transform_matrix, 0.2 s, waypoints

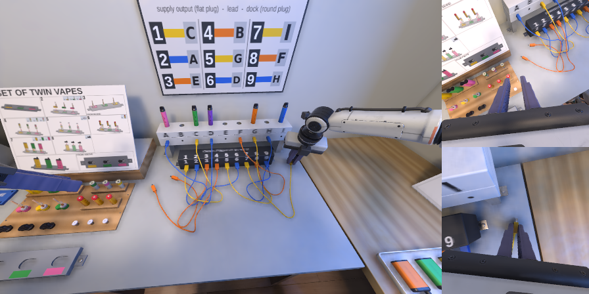R 570 -342 18, 25 -9 -96, -34 -94 0, 11. L 362 328 215, 44 -17 -88, -35 -94 1, 26. Base. Head -4 42. Camera 153 -5 499, 74 -5 -67, -6 -100 0
right matrix: 0.906 -0.344 0.245 0.570 -0.331 -0.939 -0.094 -0.342 0.263 0.004 -0.965 0.018; gripper: 0.011
left matrix: 0.830 -0.347 0.436 0.362 -0.304 -0.938 -0.168 0.328 0.467 0.007 -0.884 0.215; gripper: 0.026
base: 0.000 0.000 0.000
head: -0.062 0.739

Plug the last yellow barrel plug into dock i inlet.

right matrix: 0.945 -0.211 0.251 0.568 -0.202 -0.978 -0.059 -0.328 0.257 0.005 -0.966 0.089; gripper: 0.000
left matrix: 0.830 -0.347 0.436 0.363 -0.304 -0.938 -0.168 0.327 0.467 0.007 -0.884 0.215
head: -0.062 0.740
